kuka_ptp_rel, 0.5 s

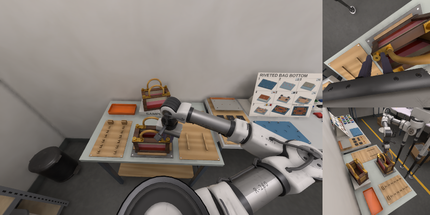R joints 74 92 -86 140 -86 91 -95, 553 -21 146, 1 0 -100, 32 95 0, 25. Torso joints 672. Base. Camera 252 3 661, 72 3 -70, 4 -100 0

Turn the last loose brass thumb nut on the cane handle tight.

PTP_REL {A1 -0.13, A2 -0.80, A3 0.28, A4 -0.04, A5 -0.25, A6 0.89, A7 -53.26}
GRIP(9.8)
